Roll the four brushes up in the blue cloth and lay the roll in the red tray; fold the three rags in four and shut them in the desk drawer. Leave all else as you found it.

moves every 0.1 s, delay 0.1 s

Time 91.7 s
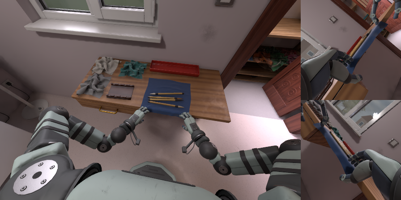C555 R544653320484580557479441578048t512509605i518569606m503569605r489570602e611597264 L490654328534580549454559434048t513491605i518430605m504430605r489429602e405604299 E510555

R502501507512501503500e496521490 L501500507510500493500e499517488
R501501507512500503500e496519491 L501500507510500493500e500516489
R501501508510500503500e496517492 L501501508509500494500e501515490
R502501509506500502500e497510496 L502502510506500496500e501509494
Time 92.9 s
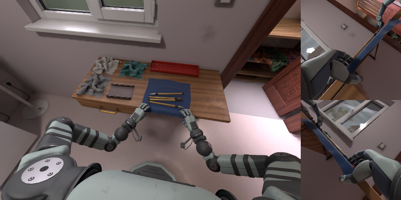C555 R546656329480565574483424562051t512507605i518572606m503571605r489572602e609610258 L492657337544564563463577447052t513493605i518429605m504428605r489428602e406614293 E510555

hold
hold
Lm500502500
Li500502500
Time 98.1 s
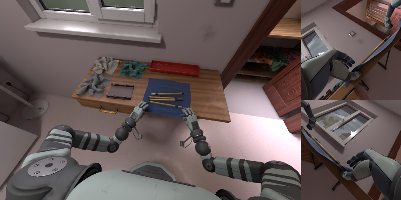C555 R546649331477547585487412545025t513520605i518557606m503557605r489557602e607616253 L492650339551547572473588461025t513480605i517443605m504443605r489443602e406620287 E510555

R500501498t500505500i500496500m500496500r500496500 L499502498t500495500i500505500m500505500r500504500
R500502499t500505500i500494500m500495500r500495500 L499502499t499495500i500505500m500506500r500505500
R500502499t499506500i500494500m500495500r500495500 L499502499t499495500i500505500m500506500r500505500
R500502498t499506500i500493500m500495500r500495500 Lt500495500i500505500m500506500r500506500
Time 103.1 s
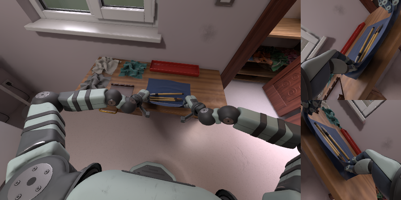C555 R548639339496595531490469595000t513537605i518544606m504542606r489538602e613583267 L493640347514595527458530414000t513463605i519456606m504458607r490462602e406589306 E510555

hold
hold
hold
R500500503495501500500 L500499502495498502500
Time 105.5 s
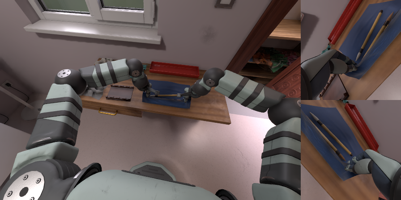C555 R550639347499599483507517598000t513537605i518544606m502539605r489538602e595572287 L494639355495598483473483405000t513463605i519456606m504458607r490462602e430574318 E510555

B537500501
B530500500
B518500500
hold
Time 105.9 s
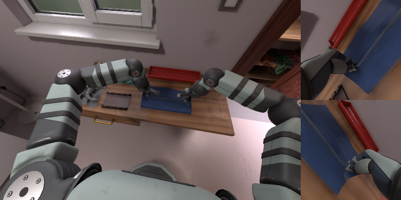C556 R549640345499598482507519598000t513537605i518544606m502539605r489538602e594572284 L494641353495598482474481405000t513463605i519456606m504458607r490462602e430574314 E510555

hold
hold
hold
hold
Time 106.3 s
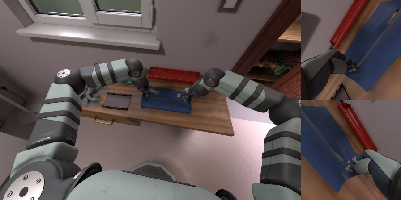C555 R550639346499598483507517598000t513537605i518544606m502539605r489538602e595572287 L494639354495598483473483405000t513463605i519456606m504458607r490462602e430574318 E510555

hold
hold
hold
hold
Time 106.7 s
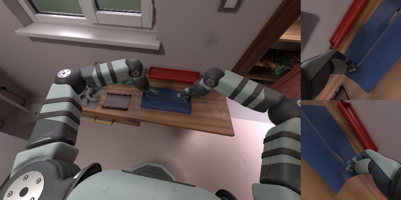C556 R550640345499598482507518598000t513537605i518544606m502539605r489538602e595572286 L494640354495598483474482405000t513463605i519456606m504458607r490462602e430574317 E510555

L499500499
R500500499500500500500 L500500499500500500500
R500501501498500500500 L500501501498500501500
R501503504495501500500 L500503505495499501500
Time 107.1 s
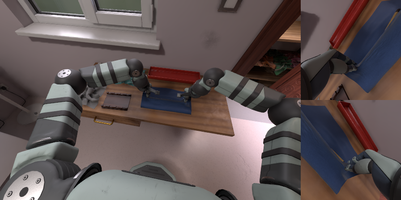C555 R549640346499598482507518598000t513537605i518543606m502539605r489538602e595572287 L494640354495598482474481405000t513463605i519456606m504458607r490462602e430574317 E510555

R502505507492502500500e485496510 L501505508493499502500e516497503
R502506508491502501500e483494511 L501507508492499503500e519493502
R502506508492502501500e482496510 L501507508492499502500e521494504
R502507507492502501500 L501506508492498502500e521497502
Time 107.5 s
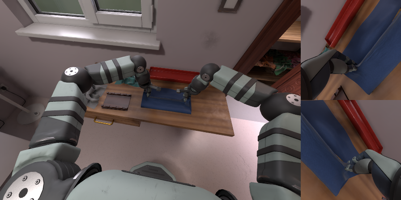C556 R550642348497596472509528595000t513538605i518544606m502539605r489538602e590571290 L495642357493596473476472407000t513463605i519456606m504458607r490462602e436572318 E510555

R501507507492502500500 L500506507492498502500e521500502
R501508506492501500500 L500507507493498502500e522499501
R501508506493501501500t503527487i498482492 L500509506493498502500e526499500
R502509505493502501500t503529485i498480491e477503510 L500508506493498502500
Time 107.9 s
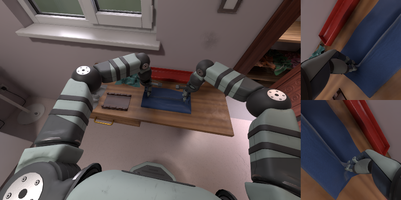C555 R550645351495591459511541590000t513538605i518544606m502539605r489538602e582571294 L495646360491591460480459411000t513463605i519456606m504458607r490462602e444571319 E510555

R502505505495502500500t503527487i498482492e476498508 L501504505495499501500
Rt503529485i497480491m502493496 L500503501
R500500499499500500500
Rt502523489i498483493m502495497
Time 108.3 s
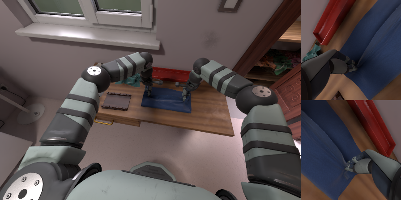C556 R551647353493588454512547587000t514538605i519544606m502539605r489538602e574571297 L496648362490588454481453414000t513462605i519456606m504458607r490462602e452572318 E510555

Rt500515494i498488495m501498499
Rm501498499
hold
hold
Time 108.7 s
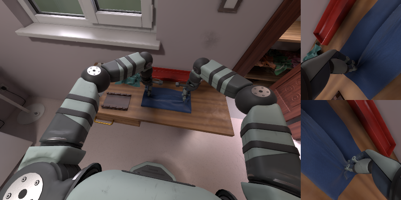C556 R551647353493588453512547587000t515538605i520544606m503539605r489538602e574571297 L495648362490589454481453413000t513462605i519456606m504458607r490462602e452572319 E510555

hold
hold
R501498498501500500500 L499498499
R501498497t499510496i497492497m500501499r500503500 Lt502478489i497516493m500508494r499497500
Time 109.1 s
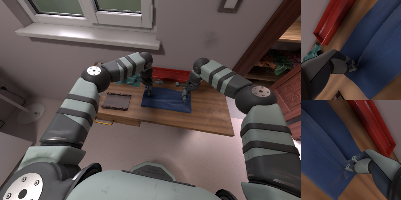C556 R551647353493588453512547587000t515538605i521544606m503539605r489538602e574571297 L496648362490589454481453413000t513462605i519456606m504458607r490462602e452572319 E510555

Rt498496499i497503499m500510500r499513502 L499498499t500497497i498501498m499496497r499490501
R500499498t498485500i498511500m500516501r499520502 L499499498499499501500t499513499i499491499m499487498r500483501
Rt499483499i499515500m501513500r500512500 Lt500517500i499487500m499487500r500488500
Ri499511499m501510500r501507499 L500499498500500500500t500518500i499486499m500487499r501493499
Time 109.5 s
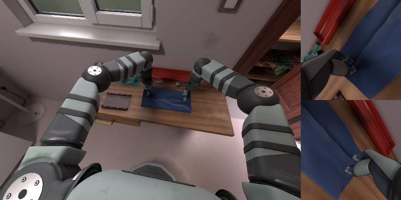C556 R551647353493588454512547588008t513530605i518550606m503551605r488553604e575571297 L495648362490588454482453414004t513468604i518451605m503450605r489449603e452571319 E510555

Rt500494500i499505499m500505500r501504498 Lt500508501i500493500m500494500r500494499
Lt500502500i500498500m500498500
Lr500497500
Li500501500
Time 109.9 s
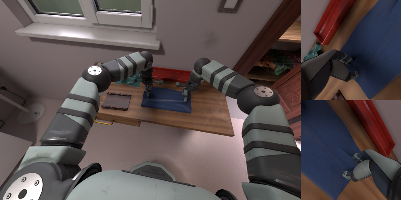C556 R551647353493588454512547588025t513521605i518558605m503558605r490558602e575571297 L495648362490588454482453414025t513479604i518442605m503442605r489442602e452571319 E510555

Ri500499500
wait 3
R500499498 L499499498
L499498498
R499498498
L500499498
R500499498
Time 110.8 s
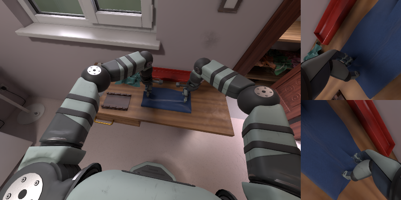C556 R551647353493588454512547588024t513521605i517557605m503558605r490559602e575571297 L495647362490588454482453414024t513479604i518442605m503442605r489442602e452571319 E510555

hold
R501499502t500497500i500503500m500503500r500503500 L500499501t500503500i500497500m500497500r500497500e505497500
R502498508502500499500 L502498507502500499500e511493498
R503496511503500499500r500502500 L503495511503500499500
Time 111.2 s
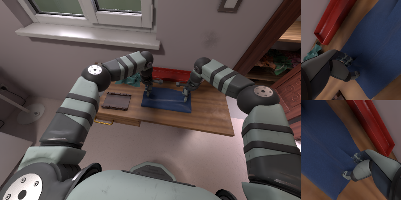C556 R551647353493588454512547588025t513520605i517558605m503558605r489559602e575571297 L495647362490588454482453414026t513480604i518442605m503441606r489441602e453570319 E510555

R503495509 L503494509503500499500
R501492505503501500500t500497500i500503500m500503500r500502500 L502493504503500499500t500503500i500497500m500497500r500497500
R499488502506502501500t500494500i500506500m500506500r500506500 L501489502505499497500t500506500i500494500m500494500r500494500
R499484499507502501500t500491500i500509500m500509500r500509500 L501485499506498496500t500509500i500491500m500491500r500491500
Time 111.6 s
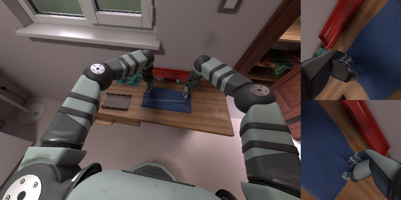C556 R552645358493591458513542590033t513517605i518562605m503562605r489562602e573570297 L497645366492590458482457411033t512483604i518438605m503438606r489437602e455568318 E510555

R499482498507502501500t500490500i500511500m500510500r500510500 L501482497507497496500t500511500i500490500m500490500r500490500
R498484498507503502500t500489500i500511500m500511500r500511500 L501484497506497496500t500511500i500489500m500489500r500489500
R497490499507503502500t500489500i500511500m500511500r500511500 L501489498506498497500t500511500i500489500m500489500r500489500
R497495498507502502500t500488500i500510500m500511500r500511500 L502495498506499496500t500511500i500489500m500489500r500489500
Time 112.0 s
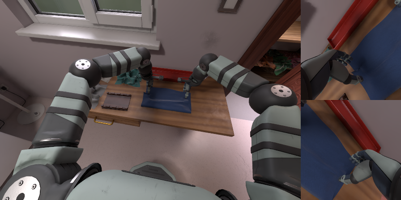C555 R552638358490594468516533593058t513504605i518575605m503575605r489575602e581567294 L498639367499594467483467407059t512496604i518425606m503425606r489424602e447565318 E510555

R497498496507501502500t500489499i500511500m500511500r500509500 L502498496506499496500t500511499i500491499m500489499r500489500
R496499494507501502500t500493499r500507500 L502499493506499496500i500494499
R494499492507500502500 L502499490506499495500
R494499490507500502500 L502500488506499495500m500499500
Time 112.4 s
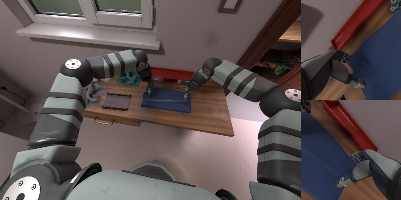C556 R550638357487597479517523596081t512492604i518588605m503587605r489587602e587567291 L499638365505597476483477404081t512508604i518413605m503413605r489412602e440564318 E510555

R493500488507501502500 L502500487506500496500
R492499487507501502500 L502500486506500495500
R492499485507501502500 L503500484506499495500
R491500484508501503500 L503500482506499495500
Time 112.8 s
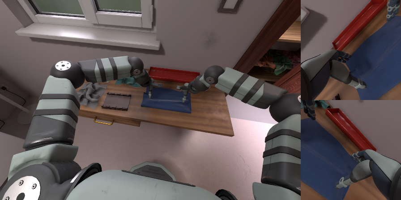C556 R547638353484598489517514598081t512492604i518588605m503588605r489588602e593568287 L500638360512598484482487403081t512508604i518413605m503412605r489412602e433566317 E510555

R490501483508500503500 L503500480506500496500e489507498
R490501481507500502500 L503501479506500496500e490508498
R490501480506501502500 L503502478506500496500e491508498
R492500484505501502500 L502501482504500496500
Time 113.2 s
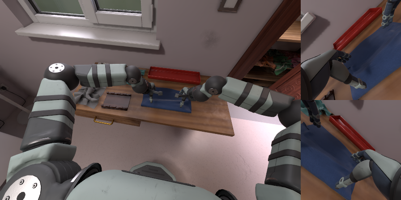C555 R543637346481598500517503598081t512492604i518588605m503588605r489588602e599570284 L502638352518598494482497402081t512508604i518413605m503412605r489412602e428567316 E510555

R495500492503500501500
L500500497
hold
hold
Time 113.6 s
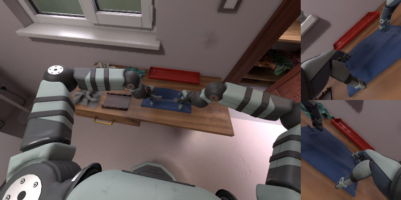C555 R541638344480598504518500598081t512492604i518588605m503588605r489588602e600571282 L503639349521598496482500402081t512508604i518413605m503412605r489412602e426569316 E510555

hold
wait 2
L500499500
hold
hold
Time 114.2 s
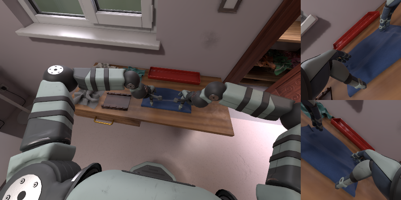C555 R541638344480598504517500598081t512492604i518588605m503588605r489588602e600571282 L503639349521598496482500402081t512508604i518413605m503412605r489412602e426569316 E510555

hold
R500504499501500500500t500499500i500501500m500501500r500501500 L499504498501499500500t500497501i500504501m500504500r500503500
R500508499 L499508498502499500500t500492502i500505502m500502501r500504500
R500510499502500499500r500501500 L499510497502500500500t500497500i500503500m500501500r500501500
R500509500 L499510497502500500500m500502500r500501500
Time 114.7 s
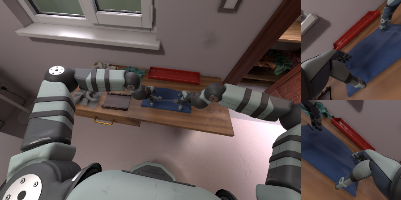C555 R541640344480598504517499598081t512491604i518589604m503588605r489588602e601572282 L502640349521598497483500401080t512507604i518415605m503414605r489414602e426570316 E510555

R499509500502500500500 L499510497502500500500t500502500r500501500
R499509499502500500500 L500510497502500500500i500499500
R500510499502500500500 L500510497502500499500
R500509499502500500500 L499509497503500499500
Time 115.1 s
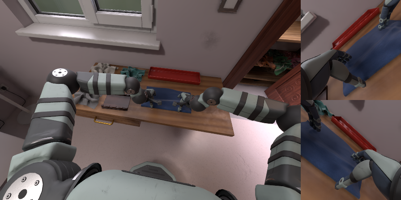C555 R541644344480598507517497598081t512491604i518589604m503588605r489589602e601575282 L502645349521598500483503402076t512505604i518417605m503416605r489415602e426573316 E510555

R500509500502500499500 L499509497
R499509499502500499500 L499509497502500500500
R500505499 L499506499
R500501499
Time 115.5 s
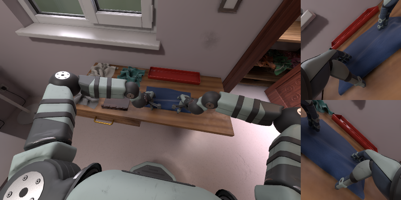C555 R541648345481598509517494598081t512491604i518589604m503588605r489589602e601577282 L502649348522598503483506402076t512505605i518416605m503416605r489416602e425575316 E510555

hold
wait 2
Lt500499499
R499499500
hold
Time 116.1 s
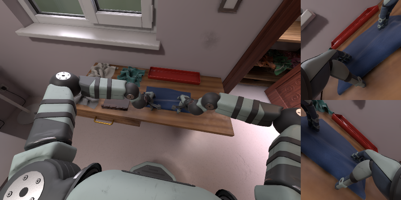C555 R541649345481598510517493598081t512491604i518589604m503588605r489589602e601578282 L502650348521598503483507402077t513506605i518416605m503416605r489416602e425576316 E510555

hold
Lt500499500
hold
Rt500505501i500498501m500499500r500499500 Lt500494500i500501500m500502500r500501500
Rt500508501i500495501m500495500r500495500 Lt500491501i500505500m500505500r500505500
Rt500510501i500492501m500492500r500492500 Lt500489501i500508500m500508500r500508500
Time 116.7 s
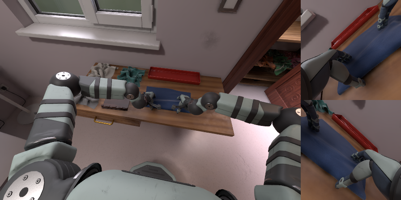C555 R541649345481598510517493598081t513494604i518587605m503588605r489588602e601578282 L502650348521598503483507402072t513502604i518417606m503418605r489416602e425576316 E510555

R500500498t500511500i500491500m500490500r500490500 Lt500488501i500510500m500510500r500510500
Rt500510500i500490500m500489500r500490500 L500500500t500488500i500510500m500511500r500511500
R499500498t500510500i500490500m500489500r500489500 Lt499489500i500510500m500511500r500511500
R499500498t500510500i500490500m500489500r500489500 Lt499490500i500511500m500511500r500511500
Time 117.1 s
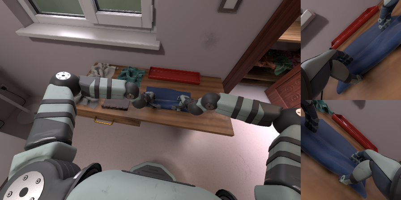C555 R541649345481598510517493598056t513506605i518575606m503575605r489576602e601578282 L502650348521598503483507402048t513491605i518430606m503430605r489429602e425576316 E510555

Rt500511500i500490500m500489500r500489500 L500500500t500489500i500511500m500512500r500511500
R500500498t500499500i500489500m500488500r500499500 Lt500496499i500502499m500502499r500503500
R500500498i500489500m500489500r500504500 Lt501485497i500508498m500504498r500503500
R500500497i500489500m500488500 L500501500t502475494i500514497m500508498r500504500
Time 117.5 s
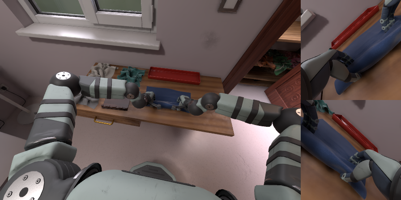C555 R541649344481598510517493598038t513513605i518563606m503564606r489566602e601578282 L502650348521598503483507402036t513486605i518438606m503438606r489439602e426576316 E510555

Ri500494500m500494500 Lt502474493i499515497m500509498r500505500
Ri500493499m500493499 L500501499r500505499
Rt500507499m500497498r500499500 Lt502481495i499510498
Rt501517498i500490497m501495498r500498500 Lt501492498i500503499m500507499
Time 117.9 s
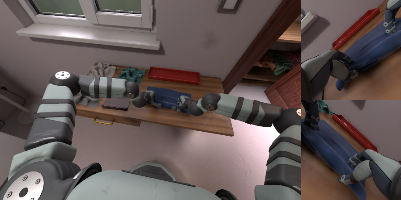C555 R541649344481598511517493598036t513506605i518554606m503555606r489571602e601578283 L503648350522597505483509402016t513473602i517449603m503439605r489441602e425575317 E510555

R499501499t501528496i499486495m501492497r500497500 Lt500499500i501499501m500506500r500502499
Rt501529494i499484494r500496499 Lt500501501i500498501
Rt501523496i499487496m500491497 Lr500501500
Rt501511498i500496500m500490498r500498500
